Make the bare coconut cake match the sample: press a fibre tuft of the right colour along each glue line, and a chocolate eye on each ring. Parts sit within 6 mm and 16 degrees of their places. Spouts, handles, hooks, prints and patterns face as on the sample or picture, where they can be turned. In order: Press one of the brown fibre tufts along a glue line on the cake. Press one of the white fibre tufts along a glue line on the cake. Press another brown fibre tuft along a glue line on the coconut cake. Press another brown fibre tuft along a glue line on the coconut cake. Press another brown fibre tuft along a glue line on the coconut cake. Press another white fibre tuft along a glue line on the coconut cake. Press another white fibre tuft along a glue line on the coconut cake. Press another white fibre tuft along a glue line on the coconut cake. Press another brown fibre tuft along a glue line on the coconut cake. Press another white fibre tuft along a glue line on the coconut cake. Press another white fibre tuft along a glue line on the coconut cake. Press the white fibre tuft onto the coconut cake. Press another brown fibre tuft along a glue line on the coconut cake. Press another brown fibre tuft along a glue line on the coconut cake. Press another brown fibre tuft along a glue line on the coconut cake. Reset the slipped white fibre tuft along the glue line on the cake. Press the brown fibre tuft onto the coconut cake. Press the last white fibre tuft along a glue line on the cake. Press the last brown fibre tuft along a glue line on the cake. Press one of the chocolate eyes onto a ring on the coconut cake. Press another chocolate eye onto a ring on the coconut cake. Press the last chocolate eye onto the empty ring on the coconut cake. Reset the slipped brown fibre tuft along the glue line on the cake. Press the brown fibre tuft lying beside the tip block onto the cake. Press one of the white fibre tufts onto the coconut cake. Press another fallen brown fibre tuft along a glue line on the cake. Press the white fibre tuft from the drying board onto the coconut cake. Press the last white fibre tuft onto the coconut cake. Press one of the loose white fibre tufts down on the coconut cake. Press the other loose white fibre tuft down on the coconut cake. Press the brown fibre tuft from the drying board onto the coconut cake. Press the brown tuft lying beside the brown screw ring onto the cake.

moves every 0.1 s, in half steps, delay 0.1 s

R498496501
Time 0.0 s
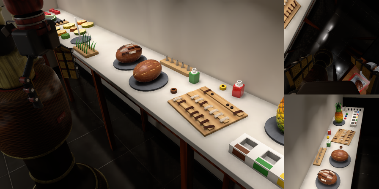C534 R435579381499600500469500405132e371466451

R503490513
R508480531
R515476554500498500500
R523480576
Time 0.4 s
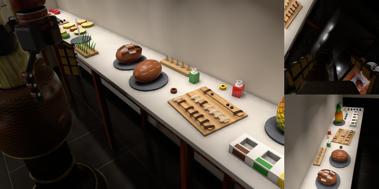C534 R437576386499600500469500405132e369465455

R530488592500498500500
R534494600500496500500
R535500604
R535502604502496499500
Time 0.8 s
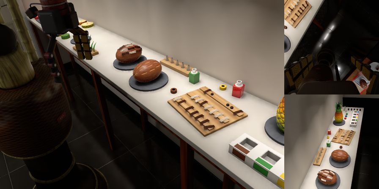C534 R443575404499600499471499404132e367463461

R533502604502496499500
R533504604502496499500
R533504602502496499500
R533506602502494499500
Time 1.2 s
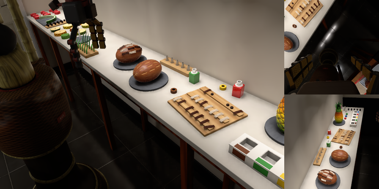C534 R452576430499600499474499404132e366462468

R533508602
R535508602502496499500
R535508602502494499500
R533510602
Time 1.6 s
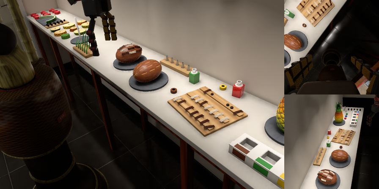C534 R459578449499600499477498403132e367463471

R531512601504496499500
R533512602504496499500
R534512600502496499500
R534514600502496499500
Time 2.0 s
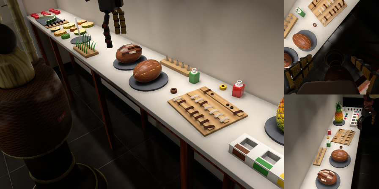C534 R467581472499600499479499402132e373464475

R534518600502496499500
R534518600502496499500
R532520593502496499500
R528522584
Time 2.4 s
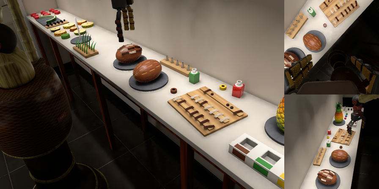C534 R476586496499600498483498402132e384467482

R520524565503498497500
R514522543
R505516520502498499500
R500508506
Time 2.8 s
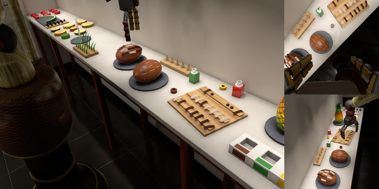C534 R480591506500600499484499401132e390470486

R498504499
hold
hold
R498496499
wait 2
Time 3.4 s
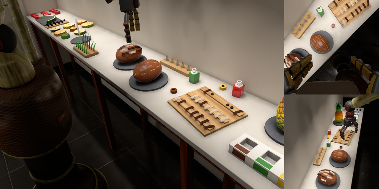C534 R480592507500600499484499401132e390470486

R495494497
R495492497
hold
hold
hold
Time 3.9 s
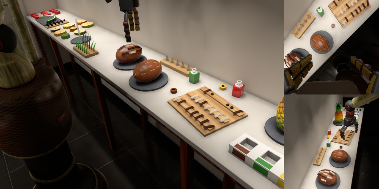C534 R479591506500600500484500401132e390470486

B501499503
B505497511
B510494522
B516491533
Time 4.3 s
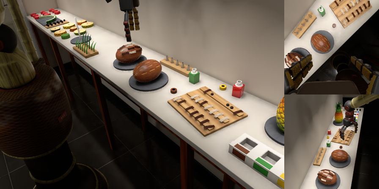C534 R480591509500600499487500401132e391470486

B521488544
B525486554
B528484562
B532482568
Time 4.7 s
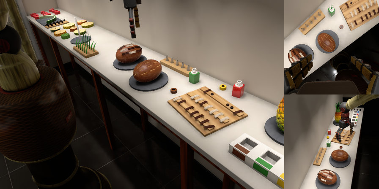C534 R482592522500600500503500400132e398470485

B535481573
B536481577
B536481578
B536481577
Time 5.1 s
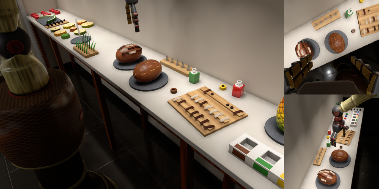C534 R481592541500600500526499403132e408470486

B535481574
B533482570
B530484564
B527485556
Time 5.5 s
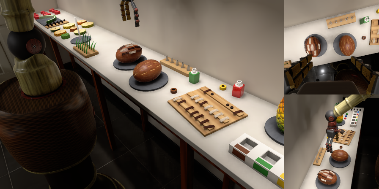C534 R476591558500600500546499411132e416470488

B522487547
B517490537
B512493526
B507496515
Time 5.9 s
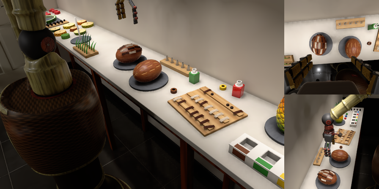C534 R472591566501600500556499417132e421470490

hold
hold
hold
hold
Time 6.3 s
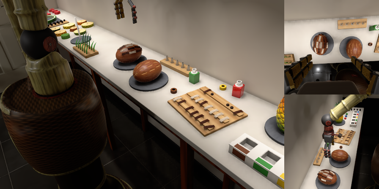C534 R472591567501600500557499418132e421470490

hold
R511486482
R522474464
R536472443
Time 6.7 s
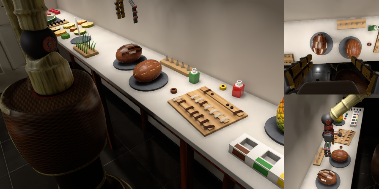C534 R474589564500600500557500418132e421469488

R546480427
R557490418
R562494415
R563498411
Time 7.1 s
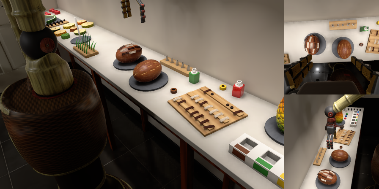C534 R486587547500600501557501418132e422467480

R563498411
R561500408
R561502408
R563504409
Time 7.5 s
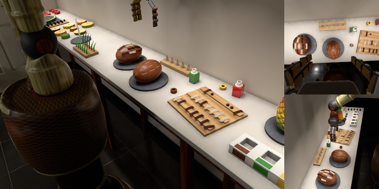C534 R500587528500600501557501418132e425467474

R563506409
R563506409
R563506411
R563506411
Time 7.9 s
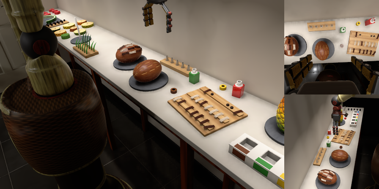C534 R513589509499600501557501418132e431468470

R563508409
R563510409
R563510409
R563512411
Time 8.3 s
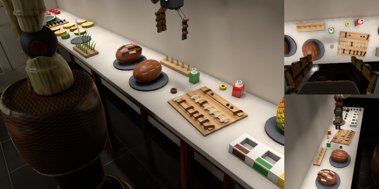C534 R527591490499600501557501418132e439470465

R563514411
R563516411
R562516413
R556520420
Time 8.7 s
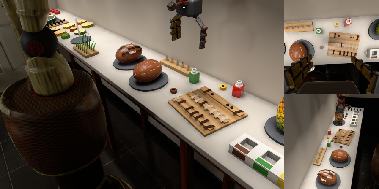C534 R541595470499600501557501418132e450475460

R547522432
R534522451
R520518470
R507512487
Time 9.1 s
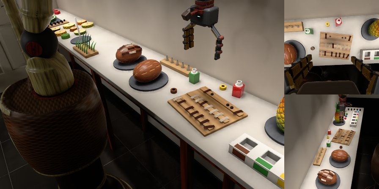C534 R549601459499600501557501418132e457479456

R501506498
hold
hold
hold
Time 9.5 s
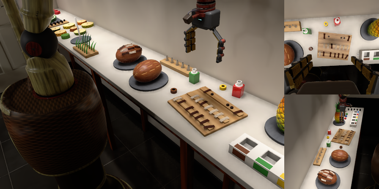C534 R549602458500600500557500418132e458480456

hold
hold
R497498503
R497498505
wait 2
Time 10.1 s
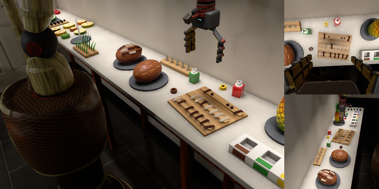C534 R549602459500600500557500418132e458480456

hold
R496498499
R496508499e510516503
R498520501e510530503
R498532501e510542503
R498542501e510546503
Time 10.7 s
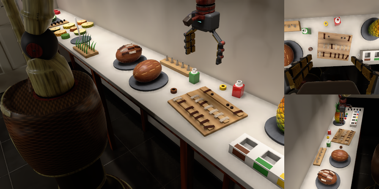C534 R549606459500600500557500418132e458484456

R496546501e512546503
R496540501e510544503
R498534499e510542503
R498528499e508540502
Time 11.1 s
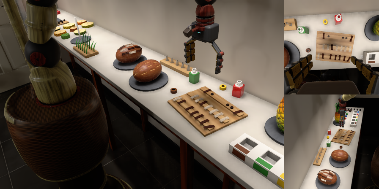C534 R549616459500600500557500418132e459493456

R498530501e508540502
R496532501e508542502
R496534501e508542502
R498532499e508542502
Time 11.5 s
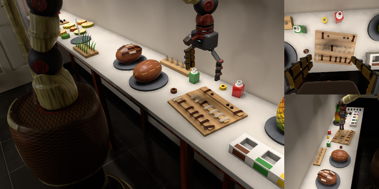C534 R549623459500600500557500418132e459501456

R498530499e508542502
R498534501e508542502
R498534501e510542503
R496532501e508540502
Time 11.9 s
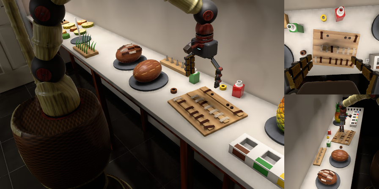C534 R549631459500600500557500418132e459509456

R498528499e508540502
R498530499e508540502
R498532501e508540502
R496532501e508540502
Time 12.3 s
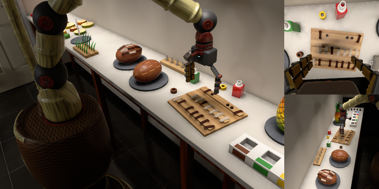C534 R549639459500600500557500418132e459517456

R496524501e506538502
R498514501e503530503
hold
R498496499
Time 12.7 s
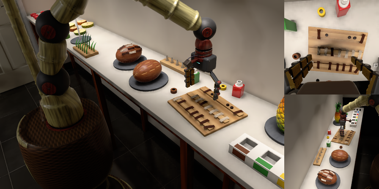C534 R549644459500600500557500418132e458522456

hold
hold
hold
R482490506500502500460
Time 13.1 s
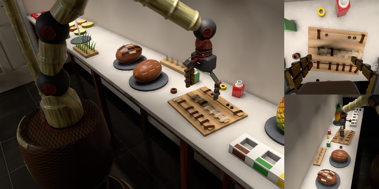C534 R549644459500600500557500418132e458522456

R464486511500506500460
R444492516500510500460
R431506519500512500500
R428518521500512500460
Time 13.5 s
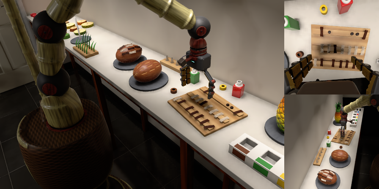C534 R543643461500600500553500415130e453518457

R435524518499512502460
R453524515499510502460
R471522509499506502460
R487514503500502500460
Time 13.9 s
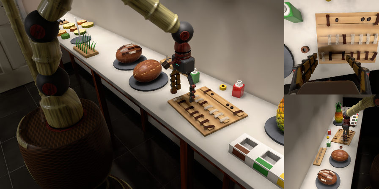C534 R529648465500600500545500411099e445516458

R494506498500502500460
R496500499500500500460
R498498499502500501460
R498496499502500501464
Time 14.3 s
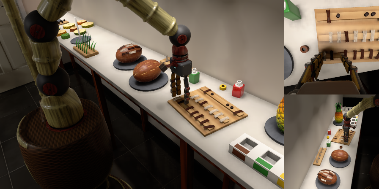C534 R528650465500600499544500410057e446516458

R498496499500500500469
hold
hold
hold
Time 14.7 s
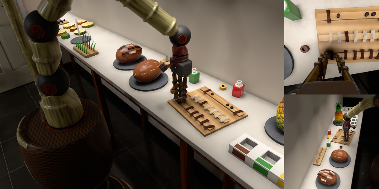C534 R528650465500600500544500410022e445516458

hold
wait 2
R500508500
R501518498
R499518498
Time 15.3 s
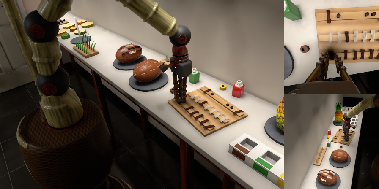C534 R528651465500600500544500410022e446516458

R499512498
R496506499
hold
hold
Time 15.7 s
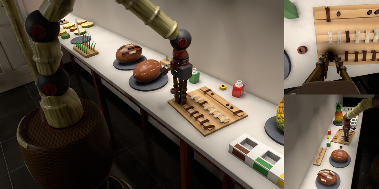C534 R528654465500600500544500410022e448517459

R498500499500500500494
R498498499
R498496499500500500493
R496496499500500500504
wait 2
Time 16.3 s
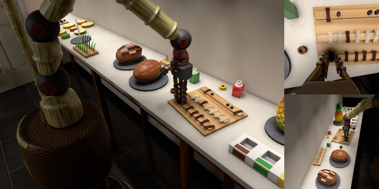C534 R528654465500600500544500410015e448517458

hold
hold
hold
R499498502500500500494
hold
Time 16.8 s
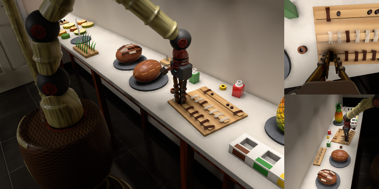C534 R528654465500600500544500410016e448517458

R498498499
hold
hold
R498496499500500500497
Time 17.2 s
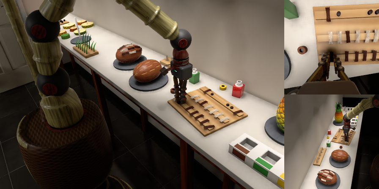C534 R528654465499600500544500410012e448517458

R498490499
R498482499
R493472504504502499500
R485462511512502501500
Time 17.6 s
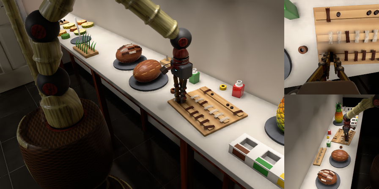C534 R528653465499600500544500410011e447517458

R475456518520502503500
R462462527528502505500
R456470532531504506500
R454476533533504507500
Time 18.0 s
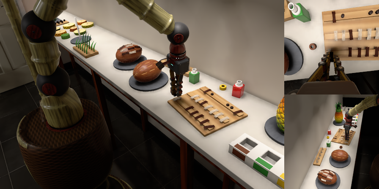C534 R522644470497599517542516411011e439513455

R454480533535504507500
R455486532535504507500
R457488530535502507500
R457490530535502507500
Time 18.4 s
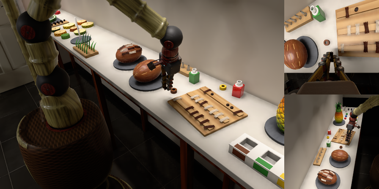C534 R512641477494591541538540417011e435512452

R459490531535504507500
R456492532535504507500
R456492534533504507500
R456494534533504507500
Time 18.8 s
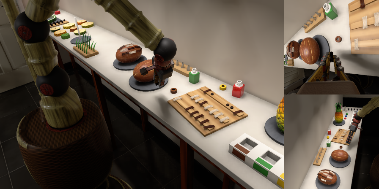C534 R504639484491577563533562429011e435513450

R457496538536504505500
R456498540536504505500
R458498543533502507500
R459500545530502506500
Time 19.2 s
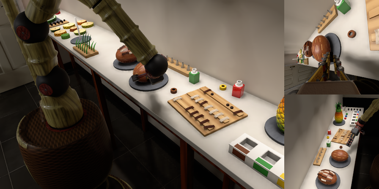C534 R496639492491560579529578444011e437516448

R466504543524502504500
R474506537518502503500
R485504525512502503500
R492502514506500502500
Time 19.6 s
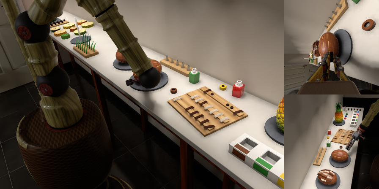C534 R488640502491544590525588460011e442520448

R497500505
R498498501502500501500
hold
hold
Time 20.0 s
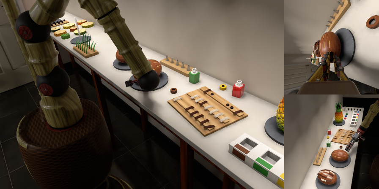C534 R488641503490542590524589462011e443521448

hold
hold
hold
R501498498
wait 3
